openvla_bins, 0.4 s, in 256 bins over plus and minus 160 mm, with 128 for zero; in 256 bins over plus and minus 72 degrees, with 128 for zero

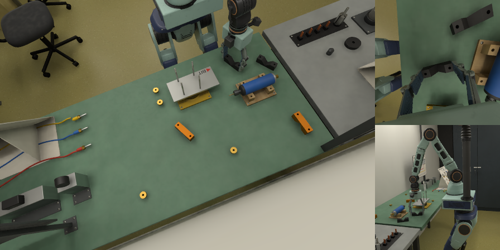R 198 -278 906, 11 36 93, 67 66 -33, 85. Base. Camera 789, -11 -36 -93

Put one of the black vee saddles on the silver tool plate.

124 123 110 128 128 129 140 128 128 128
